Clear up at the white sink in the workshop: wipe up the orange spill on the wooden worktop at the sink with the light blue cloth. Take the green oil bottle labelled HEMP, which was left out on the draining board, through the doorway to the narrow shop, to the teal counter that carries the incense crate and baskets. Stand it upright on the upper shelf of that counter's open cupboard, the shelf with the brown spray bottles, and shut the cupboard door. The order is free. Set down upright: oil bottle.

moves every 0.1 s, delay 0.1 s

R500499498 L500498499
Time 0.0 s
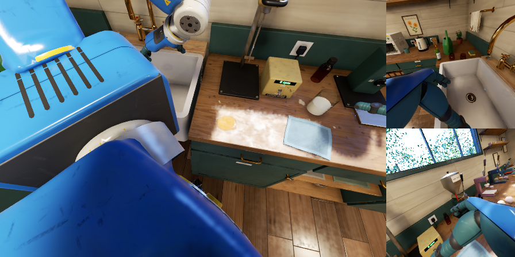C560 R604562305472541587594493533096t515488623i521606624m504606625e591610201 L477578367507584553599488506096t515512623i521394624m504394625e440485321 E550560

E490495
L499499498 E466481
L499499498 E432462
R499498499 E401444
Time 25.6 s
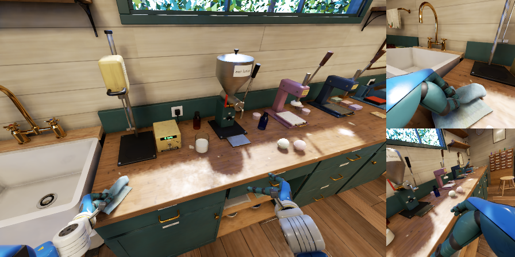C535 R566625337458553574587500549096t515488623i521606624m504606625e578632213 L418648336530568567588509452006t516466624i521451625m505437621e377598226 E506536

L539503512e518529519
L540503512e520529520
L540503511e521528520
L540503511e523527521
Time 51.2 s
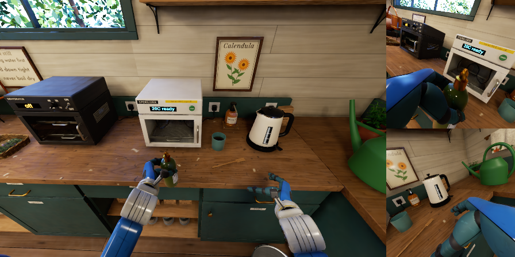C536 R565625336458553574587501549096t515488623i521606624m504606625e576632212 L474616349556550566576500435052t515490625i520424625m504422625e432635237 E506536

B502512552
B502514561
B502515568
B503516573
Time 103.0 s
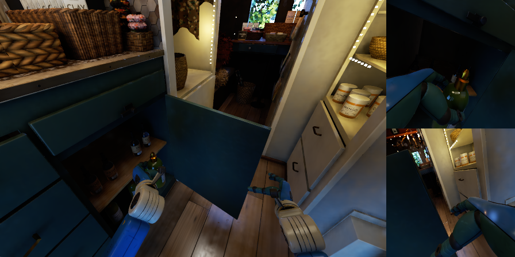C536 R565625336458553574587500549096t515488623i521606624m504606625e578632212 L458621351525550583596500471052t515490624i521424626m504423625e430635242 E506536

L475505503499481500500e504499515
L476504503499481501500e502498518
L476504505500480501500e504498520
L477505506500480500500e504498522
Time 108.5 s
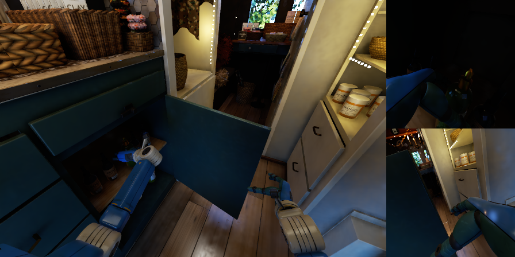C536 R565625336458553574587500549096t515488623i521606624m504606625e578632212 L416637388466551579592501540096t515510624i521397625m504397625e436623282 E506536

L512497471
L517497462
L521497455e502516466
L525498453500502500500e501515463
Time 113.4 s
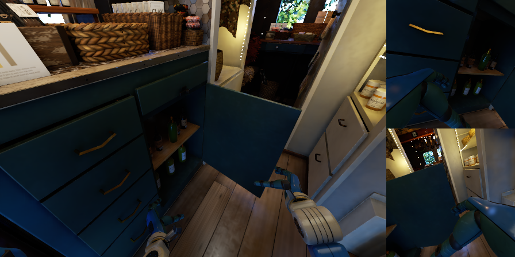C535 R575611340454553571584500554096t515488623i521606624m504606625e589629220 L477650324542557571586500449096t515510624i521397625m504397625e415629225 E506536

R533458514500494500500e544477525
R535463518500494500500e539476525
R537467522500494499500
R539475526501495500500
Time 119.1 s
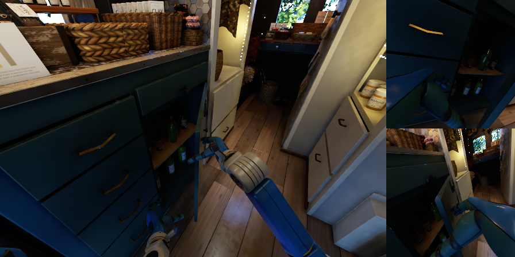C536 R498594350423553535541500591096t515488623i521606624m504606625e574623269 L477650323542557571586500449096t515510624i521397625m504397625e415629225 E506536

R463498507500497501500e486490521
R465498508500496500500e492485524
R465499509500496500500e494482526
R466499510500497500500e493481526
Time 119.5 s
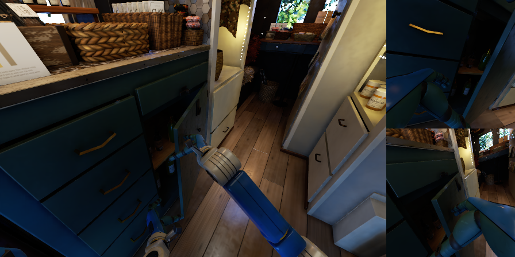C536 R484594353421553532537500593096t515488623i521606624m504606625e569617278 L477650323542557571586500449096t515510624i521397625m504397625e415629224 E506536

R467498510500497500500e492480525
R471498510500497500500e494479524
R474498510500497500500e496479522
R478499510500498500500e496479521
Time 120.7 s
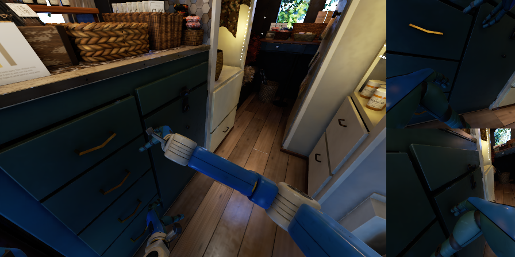C535 R457594364419553526530499595096t515488623i518605624m504606625e562596299 L477650324542557571586500449096t515510624i521397625m504397625e414629225 E506536

R490501505499498500500
R491502505499497500500i504502500
R491503504i505503499
Ri506504499
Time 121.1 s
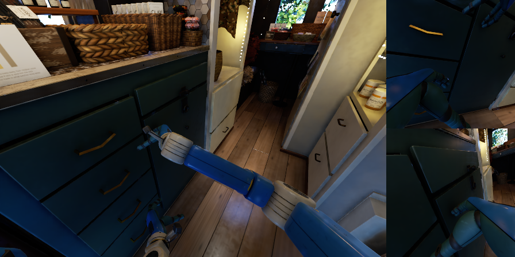C535 R456593366420553528532499595096t515488623i516603625m504606625e559596300 L476649324541557571586501449096t515510624i521397625m504397625e414629225 E506536

Ri507505499
Ri508507498
R496502501i509507498
R506500499i510507498
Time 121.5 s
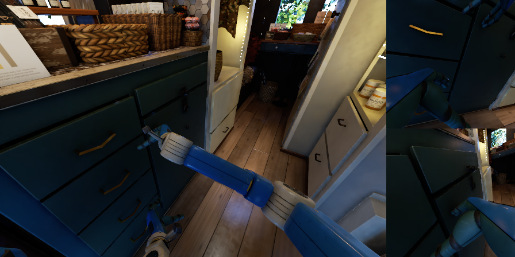C535 R456593365420553528532499595096t515488623i516603625m504607625e559596299 L476649324541557571586501449096t515510624i521397625m504397625e414629225 E506536

R519496495i510507498
R534491490i509506498e536500495
R544489486i499500500e543500492
R547488485i495497501e544499489
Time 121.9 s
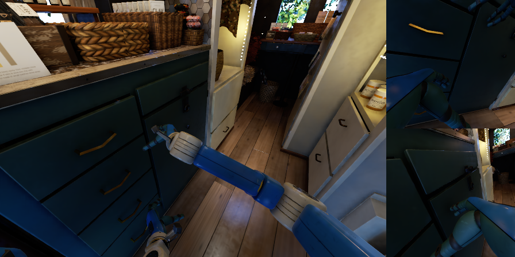C536 R469591361419553525529500596096t515488623i527609623m504607625e573596296 L477649323542557570586500449096t515510624i521397625m504397625e415629224 E506536

R542490486e539499487
R533491489e531498489
R522494493
hold
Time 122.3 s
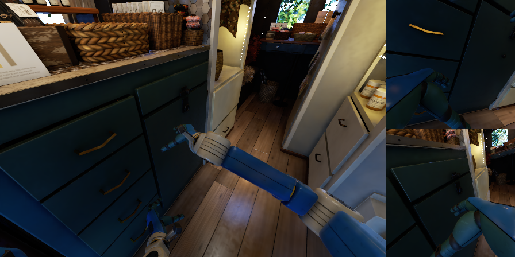C536 R483588357419553524528500596096t515488623i522606624m504607625e586596292 L477650323542557570586500449096t515510624i521397625m504397625e414629224 E506536

hold
R500499499
hold
hold
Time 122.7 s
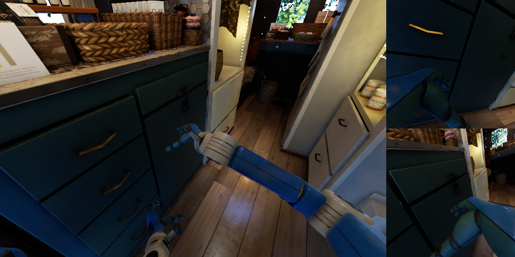C536 R483588357419553524528500596096t515488623i522606624m504607625e586596292 L477650323542557570586500449096t515510624i521397625m504397625e415629224 E506536

hold
hold
hold
hold
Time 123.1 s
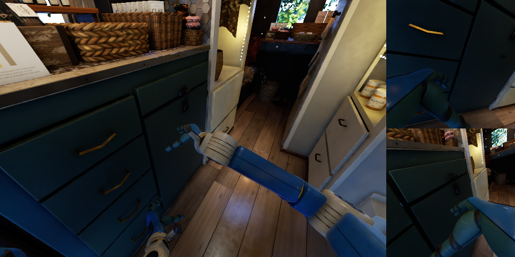C536 R483588357419553524528500596096t515488623i522606624m504607625e586596292 L477650323542557571586500449096t515510624i521397625m504397625e415629224 E506536

hold
hold
hold
hold
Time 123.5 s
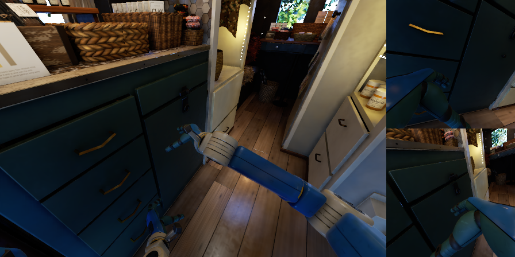C536 R483588357419553524528500596096t515488623i522606624m504607625e586596292 L477650323542557571586500449096t515510624i521397625m504397625e415629224 E506536

done
